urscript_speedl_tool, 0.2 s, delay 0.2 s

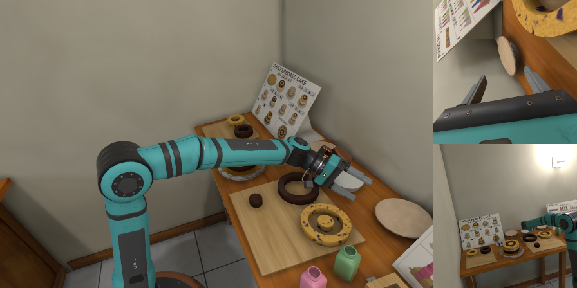R 353 619 555, 75 37 -55, -29 93 22, 81. Base. Camera 702, -9 56 82, 99 16 0

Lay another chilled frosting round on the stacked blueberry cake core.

speedl(in_tool([0.006, 0.005, 0.037, 0.02, 0.01, -0.01]), a=5)
rq_move(68)
set_base([0.000, 0.000, 0.00])
